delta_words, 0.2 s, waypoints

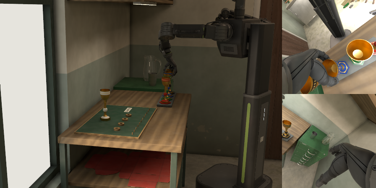R 549 210 2860, 0 100 0, -90 0 44, 81, tips 13 -10 103, 18 89 104, 3 90 105, -11 90 102, -24 88 86. L 201 451 2529, -34 94 3, -94 -34 5, 51, tips 13 -7 104, 20 -71 105, 5 -71 105, -9 -35 50, -18 -34 45. Base. Camera 1394, 0 23 97, 100 -1 0

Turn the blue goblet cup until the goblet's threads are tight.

R right 0 tipaway 0t500500500 L away 1 tipnear 1 cw 40 close 16t499495500i500502500m500504500r500501501l501500500 B500500500
